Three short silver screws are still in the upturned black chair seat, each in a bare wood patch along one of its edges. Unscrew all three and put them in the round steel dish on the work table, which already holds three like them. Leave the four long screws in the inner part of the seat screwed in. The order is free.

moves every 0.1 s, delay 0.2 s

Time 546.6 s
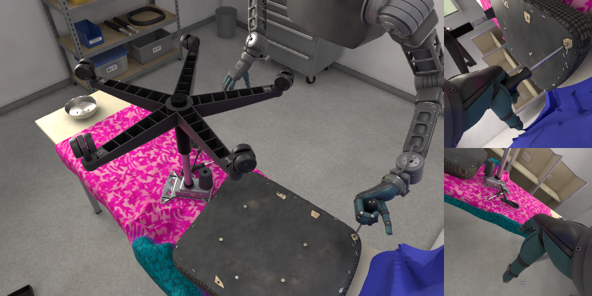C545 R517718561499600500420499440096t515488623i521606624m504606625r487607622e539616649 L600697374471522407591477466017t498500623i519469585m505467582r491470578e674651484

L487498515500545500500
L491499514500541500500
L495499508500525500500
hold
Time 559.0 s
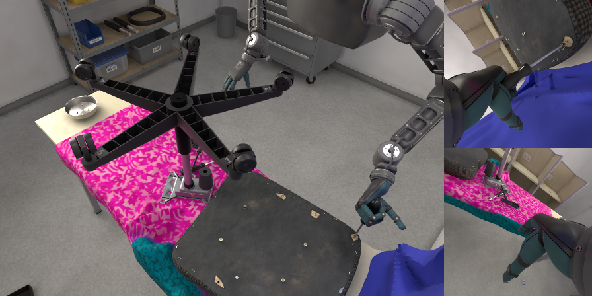C545 R517718560499600500420499440096t515488623i521606624m504606625r487607622e539616648 L610696372530523407594478525018t498500623i519466573m505467572r492471567e682644476

L512504511500464498500e460529498
L511503512500463498500e462526487
L509503513499463498500e464523478
L507503514499464498500e463520475
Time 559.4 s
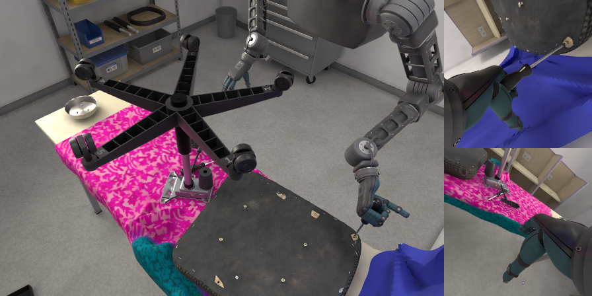C545 R517718560499600500420499440096t515488623i521606624m504606625r487607622e539616648 L618696376572523434570477568018t498500623i519466573m504467572r492471567e666658481

L506502515500465497500e462518476
L503502512500475497500e471512484
hold
L500503502500497498500
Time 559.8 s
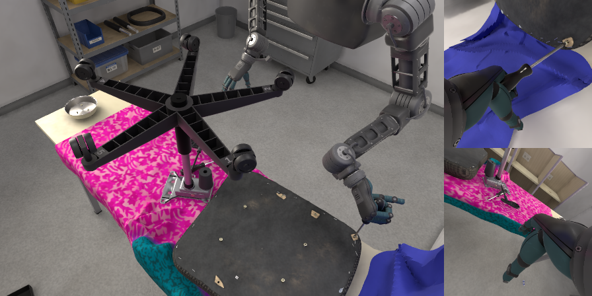C545 R517719560499600500420499440096t515488623i521606624m504606625r487607622e539616648 L623696384595523479527477594018t498500623i519466573m504467572r492471567e652666472

hold
Li500501503m500501505r500500505
Li500501504m500499507r500499508
Li500500504m501498508
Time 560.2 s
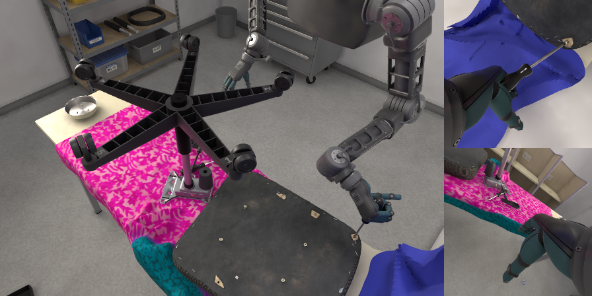C545 R517718560499600500420499440096t515488623i521606624m504606625r487607622e539616648 L623696385597523488517478596018t498500623i519466573m504467572r492471567e648667470

Li500501504m501498507r500498508
Lm500501503r500500505
L500499499i500501503m500502502r500501503
Li500501503
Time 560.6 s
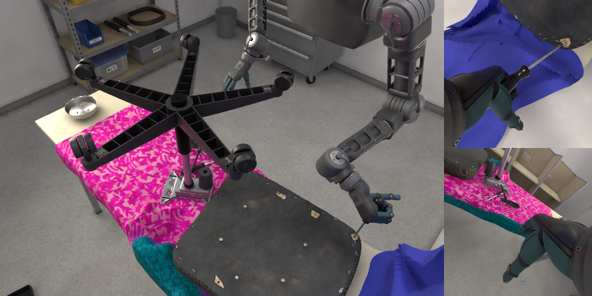C545 R517718560499600500420499440096t515488623i521606624m504606625r487607622e539616649 L623697386597522488517477596018t498500623i519467578m505466581r492470575e648667470

Li500501503
Li500501503r500500499
Li500501503
Li500500502
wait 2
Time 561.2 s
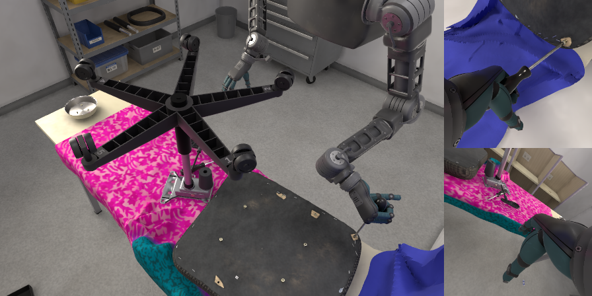C545 R517718560499600500420500440096t515488623i521606624m504606625r487607622e539616648 L623696385597521488517477596016t498500623i519469585m505468583r492471578e648667470

Le497501504
Le489504514
L499501500e481506523
Le477506526
L499500500e476504525
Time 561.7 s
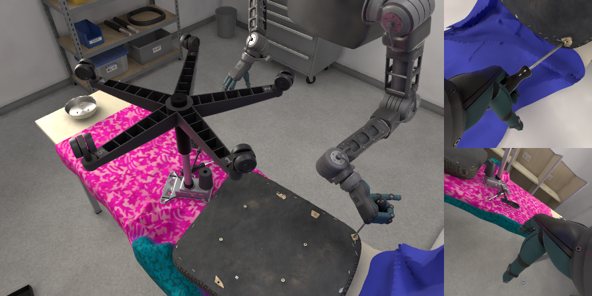C545 R517718560499600500420499440096t515488623i521606624m504606625r487607622e539616648 L623696385597521488517477596016t498500623i519469585m505468583r492471578e646668472

Le475503524
L499500500499501500500e476501522
L498500495499513501500e514495511
L497499488499530500500e565484494
